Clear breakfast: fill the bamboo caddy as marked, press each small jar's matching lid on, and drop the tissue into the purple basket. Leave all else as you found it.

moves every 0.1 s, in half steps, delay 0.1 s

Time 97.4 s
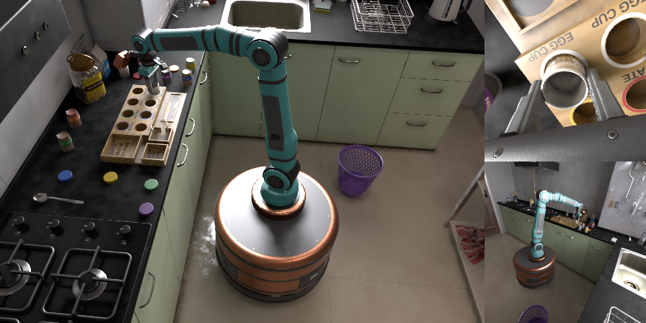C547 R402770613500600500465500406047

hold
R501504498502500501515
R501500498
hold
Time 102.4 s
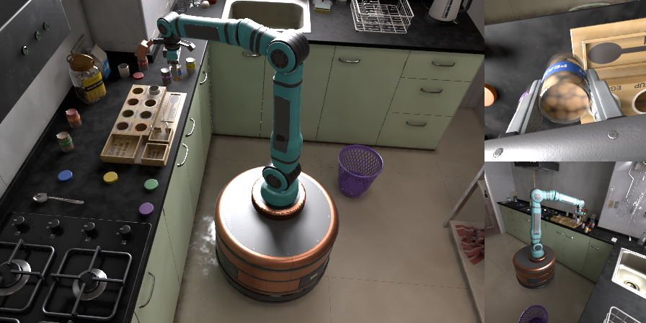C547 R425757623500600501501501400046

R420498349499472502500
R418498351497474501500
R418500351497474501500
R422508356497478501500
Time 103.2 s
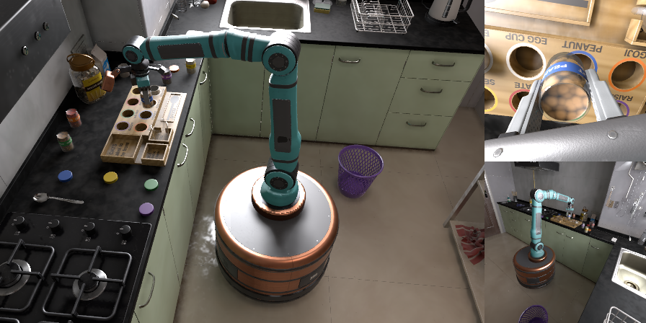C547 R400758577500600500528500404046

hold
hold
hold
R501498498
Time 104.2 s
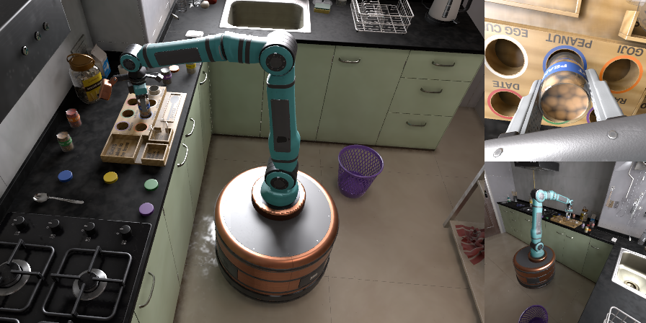C547 R398764573500600500529500404046

R501534498
R501536498
R501532498
R501524498
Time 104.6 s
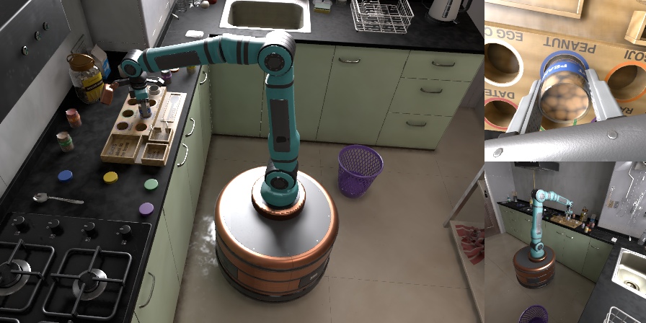C547 R398770573500600500529500404046

R501512498
R501506498500500500516
hold
hold
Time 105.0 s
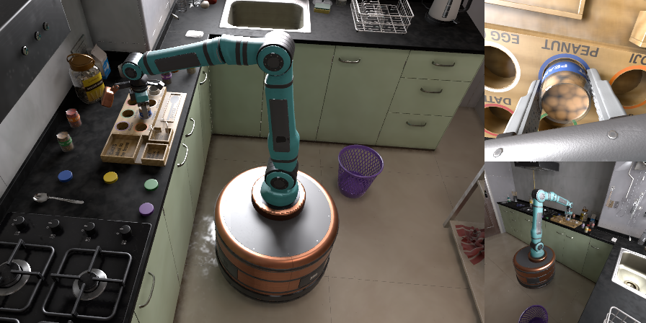C547 R398773573500600500529500404062

hold
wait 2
R502472497500500500512
R503442499
R503404507500498500500
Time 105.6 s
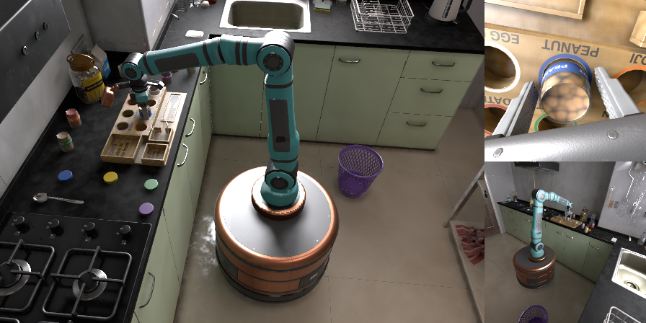C547 R398772573500600500529500404074

R506388523502496501500
R515408565500492500500
R524442606500486500500
R529476641500480500500
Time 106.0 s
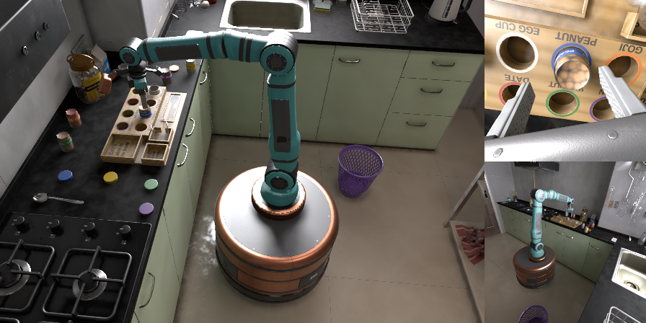C547 R399755579500600500532500405074

R532490655501474498500
R534496659501472498500
R534498659501470498500
R533498661502470501500
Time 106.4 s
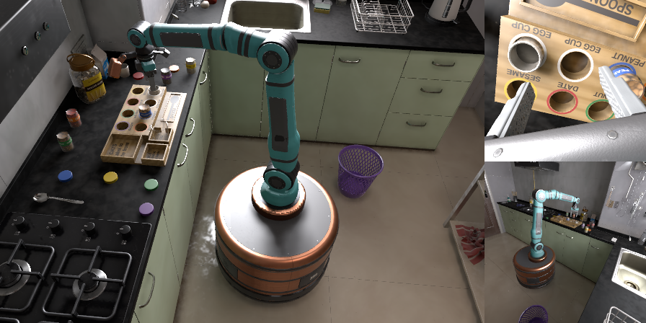C547 R403754602500600499544499410074

R532500660503472499500
R532502652503474499500
R529508641503478499500
R522516608503484499500
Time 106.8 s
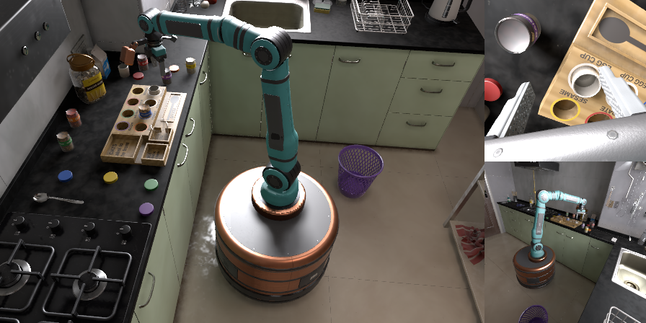C547 R408754628500600499558499418074

R518522571501490498500
R510518535
hold
R502502504502500501500
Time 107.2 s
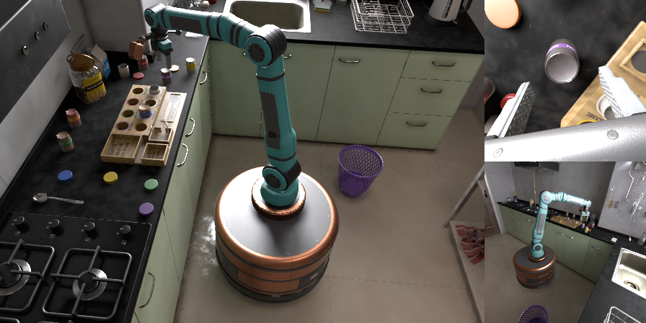C547 R411757643500600499564499423074

hold
R501498498
hold
R499508497
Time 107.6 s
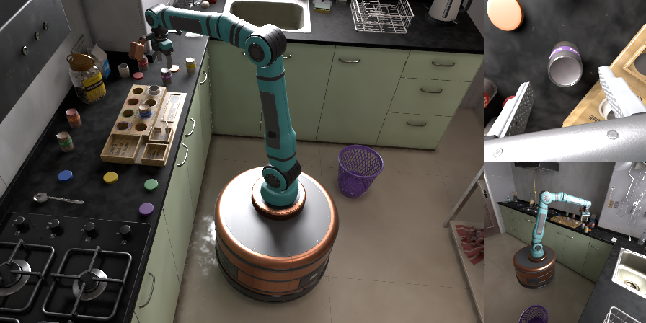C547 R412758644500600500564500423074

R499530497
R499556497
R501578498
R501578498
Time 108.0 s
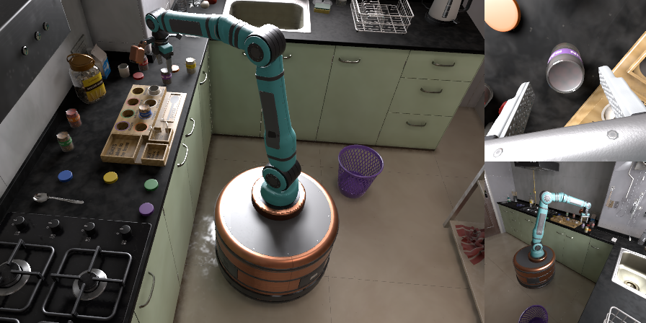C547 R411764644500600500564500423074

R501564498
R501540498
R502520497
hold
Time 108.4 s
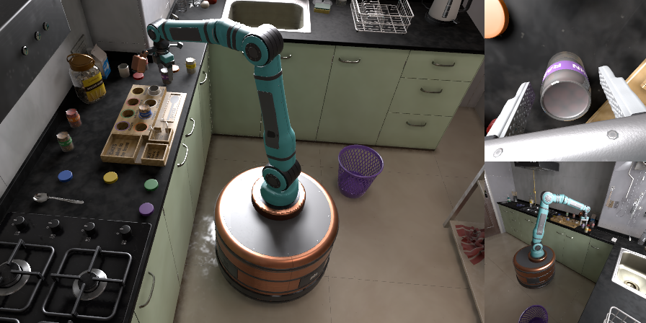C547 R411774644500600500564500423074

hold
R501498498500500500470
hold
hold
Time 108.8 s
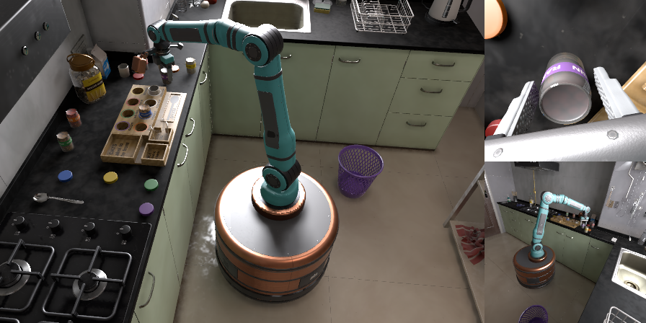C547 R411775644500600500564500423053

hold
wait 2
R502470497
R499442494
R484408480500496500500
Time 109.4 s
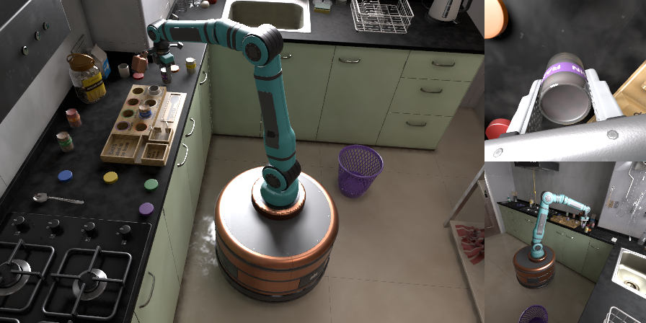C547 R411773644500600500564500423045

R464392460500492500500
R436404429500486500500
R418426403500482500500
R409454383500478500500
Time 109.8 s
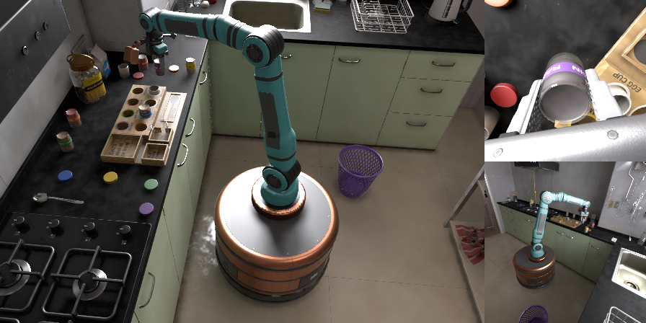C547 R404757637500600500568500426045

R410470371500476500500
R416480361499474502500
R424488357499474502500
R433494351499472502500
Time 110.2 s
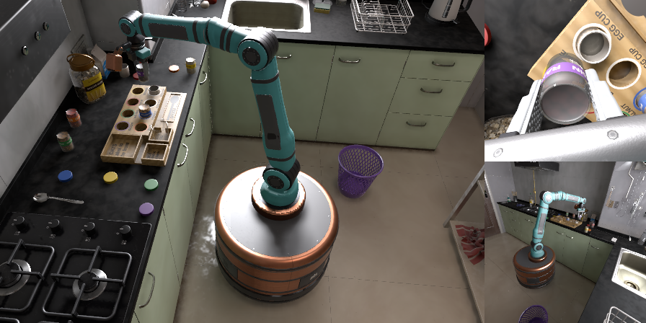C547 R389753615500600500577500436045

R442496347500472500500
R453498342500472500500
R464500340499472502500
R475504338499474502500
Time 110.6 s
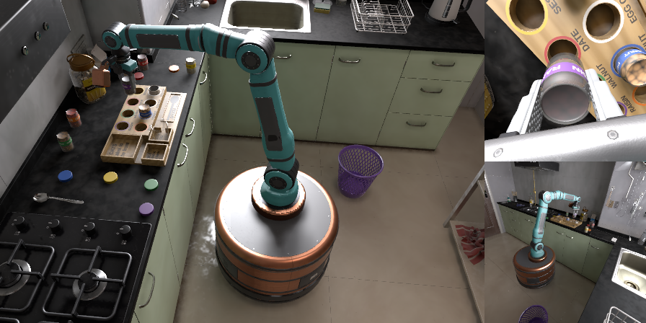C547 R380752590501600501586500449045

R484510339499476502500
R492524349498480499500
R500538366498484499500
R503548404498488499500
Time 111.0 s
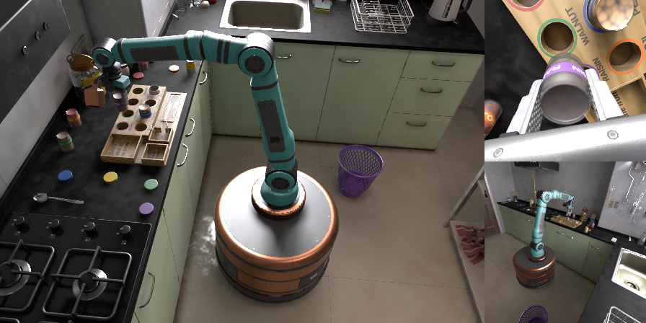C547 R377755565500600501592500461045

R504548443
R504534476499496502500
hold
hold
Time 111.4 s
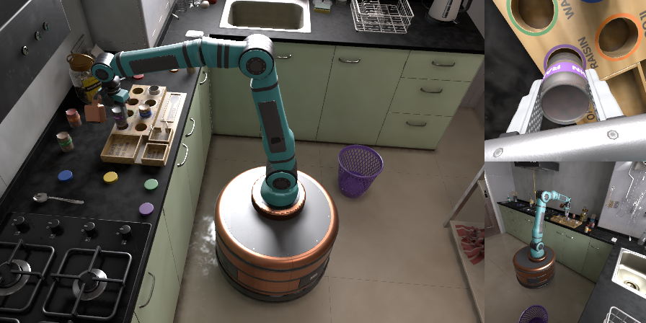C547 R377763555500600500594500466045

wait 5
R503498499
hold
hold
hold
R500504500
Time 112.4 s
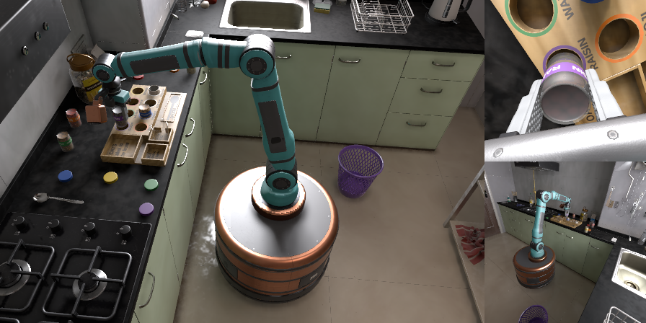C547 R377763555500600500594500466045

R498512499
R498522499
R501528498
R501534498
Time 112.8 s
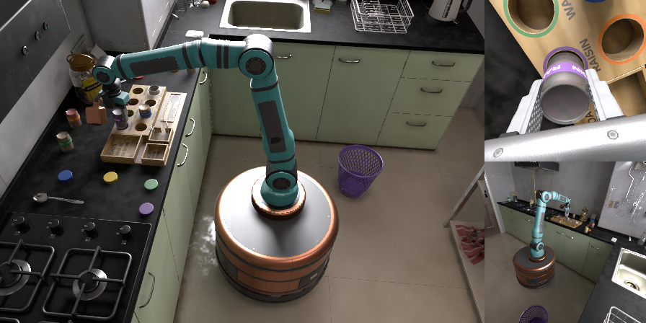C547 R377766555500600500594500466045

R504536498
R501532498499500502500
R501524498
hold
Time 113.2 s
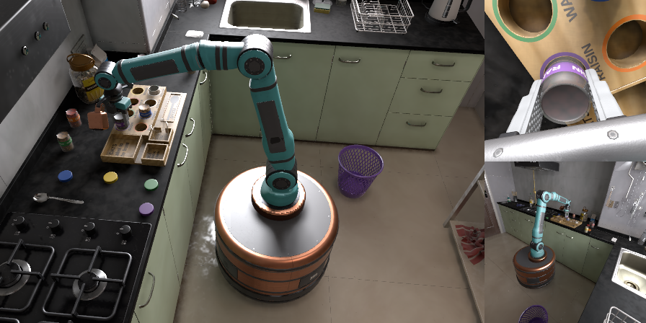C547 R377772555500600500594500466045

R501506498500500500517
hold
hold
hold
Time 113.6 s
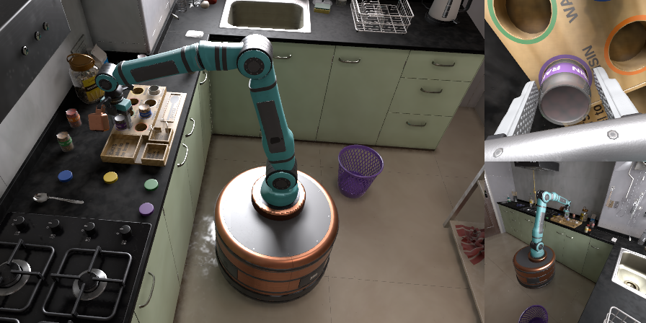C547 R377773555500600500594500466062

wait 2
R503472499500502500512
R501444498
R497408501500500500500
R484390502500496500500
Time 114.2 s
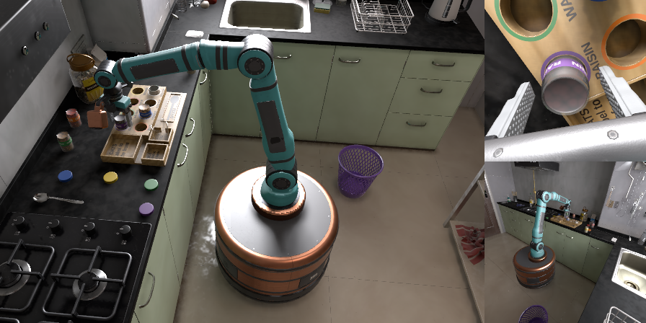C547 R377768555500600499594500465074

R445406512500488500500
R400440521500482500500
R367474528501474498500
R350492531501468498500
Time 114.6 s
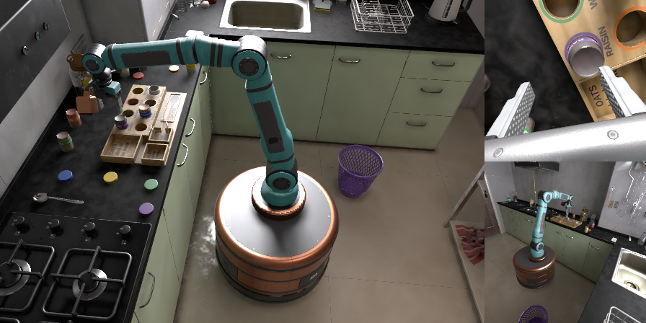C547 R367754557500600499596500472074

R348498532500464500500
R348502532502462501500
R353506531502466501500
R365510527502472501500
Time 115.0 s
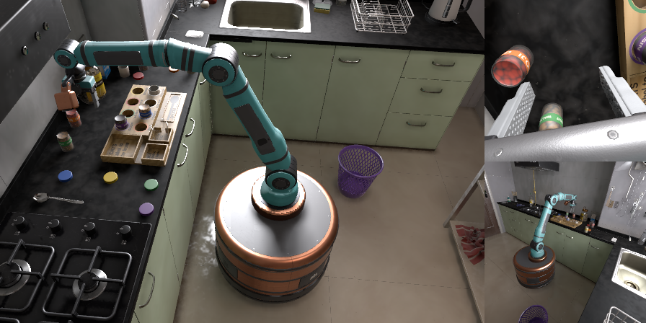C547 R341753563500600499600500491074

R399518520500480500500
R435524512500486500500
R467520507
hold
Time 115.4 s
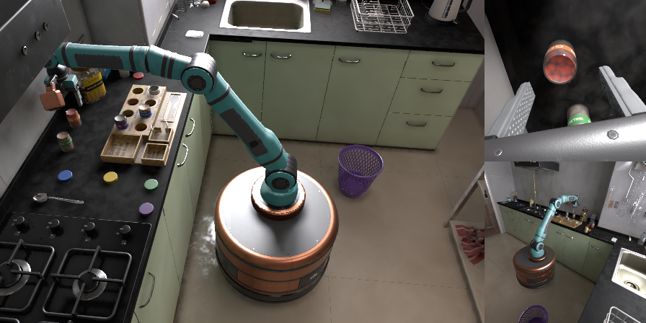C547 R325757566501600499600499503074

hold
hold
hold
R502520497502500501500
R502544497
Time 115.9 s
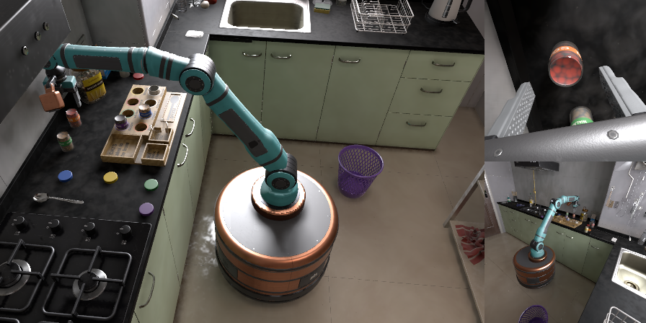C547 R324758567500600500600500504074

R502570497
R502580497
R501572498
R501554498
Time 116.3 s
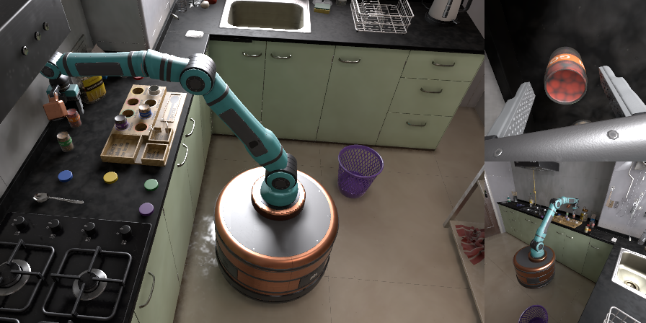C547 R324769566500600500600500504074

R501530498
hold
hold
R501498498500500500469
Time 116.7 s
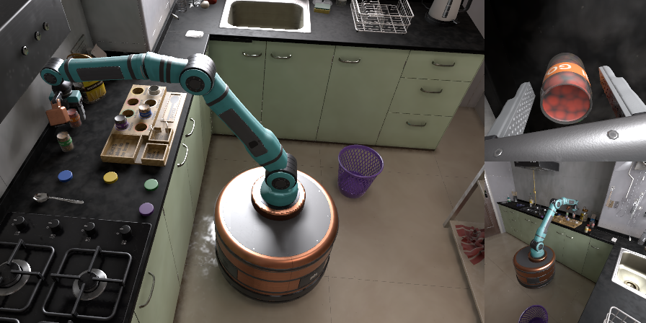C547 R324775566500600500600500504074

hold
hold
hold
hold
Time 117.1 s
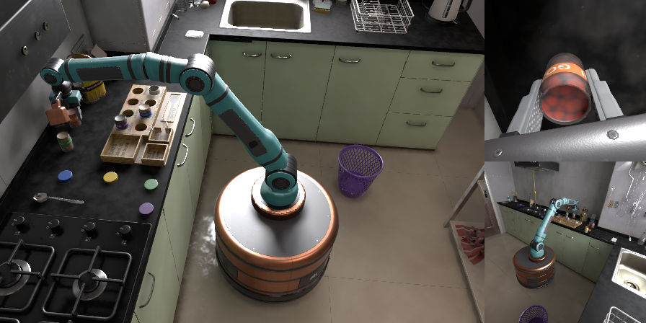C547 R324775566500600500600500504045

hold
R503470499
R504440498
R509394497499496502500
R518364495500492500500
R539348492500486500500
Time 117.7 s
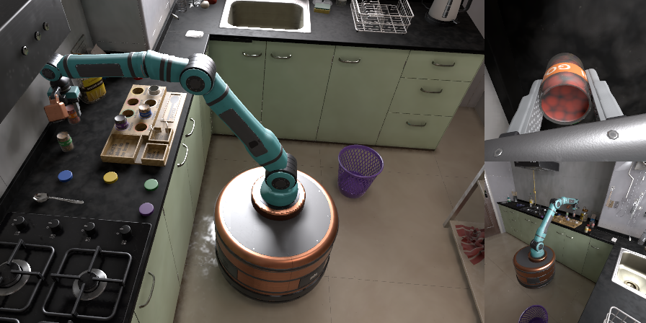C547 R324765566500600500600500505045

R561352487500482500500
R593372482500478500500
R620392478500476500500
R642422473500474500500
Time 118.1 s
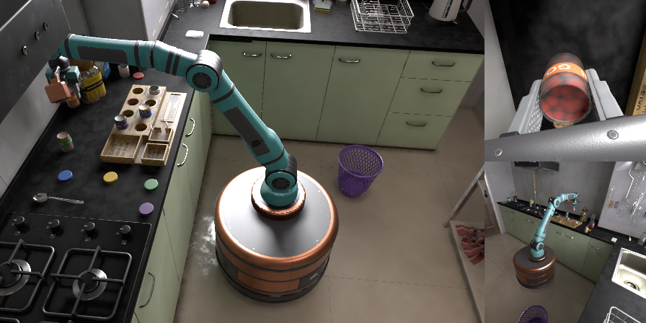C547 R333744565500600500599500514045

R653446471500474500500
R660472468500474500500
R662490468501474498500
R662512468501472498500
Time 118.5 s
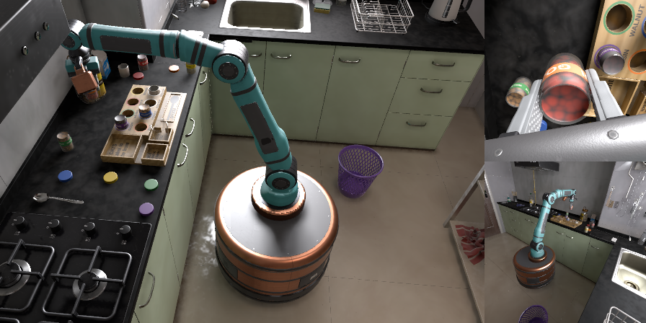C547 R360733560499600500595501530045

R658530470501474498500
R645560473500474500500
R627586478500478500500
R595612483498480499500
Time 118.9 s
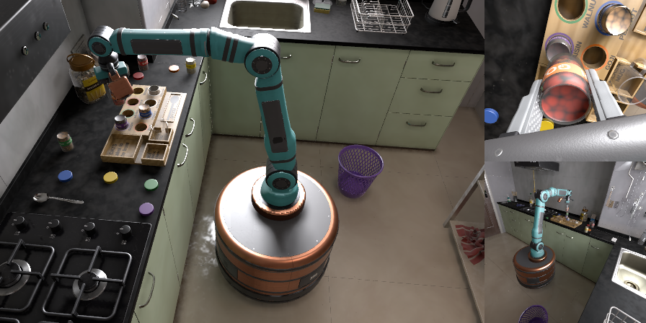C547 R383738556499600500590500543045

R565622488499484497500
R536606493499488497500
R518578495
R508544496
